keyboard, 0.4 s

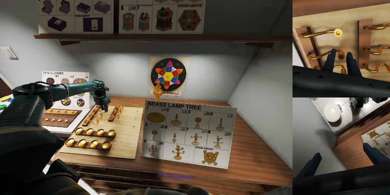R 498 140 32, 0 100 -1, -91 0 42, 110. L -315 498 550, -5 100 1, 91 5 -42, 28. Base. Head 25 35. Camera 556, 0 57 82, 100 0 0

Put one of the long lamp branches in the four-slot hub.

L> x28
